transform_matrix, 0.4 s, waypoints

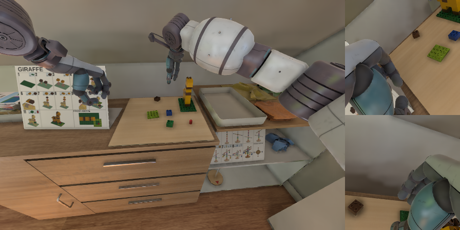R 892 157 1029, 1 17 -99, 100 -7 -1, 45, tips 21 25 153, 30 90 154, 6 90 154. L 578 360 1035, -1 0 -100, -100 0 1, 9, tips 24 -37 133, 26 -79 136, 9 -54 93. Base. Camera 263 17 1248, 79 16 -59, 20 -98 0
right matrix: 0.071 0.997 0.006 0.892 0.982 -0.071 0.172 0.157 0.172 -0.006 -0.985 1.029; gripper: 0.045; thumb: 0.021 0.025 0.153; index: 0.030 0.090 0.154; middle: 0.006 0.090 0.154
left matrix: -0.001 -1.000 -0.006 0.578 -1.000 0.001 0.002 0.360 -0.002 0.006 -1.000 1.035; gripper: 0.009; thumb: 0.024 -0.037 0.133; index: 0.026 -0.079 0.136; middle: 0.009 -0.054 0.093
base: 0.000 0.000 0.000

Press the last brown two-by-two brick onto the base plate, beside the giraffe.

right matrix: 0.289 0.955 0.063 0.918 0.933 -0.296 0.203 0.253 0.212 0.000 -0.977 0.925; index: 0.030 0.091 0.154
left matrix: -0.002 -1.000 -0.007 0.578 -1.000 0.002 0.004 0.360 -0.004 0.007 -1.000 1.035; index: 0.026 -0.079 0.135; middle: 0.009 -0.054 0.092
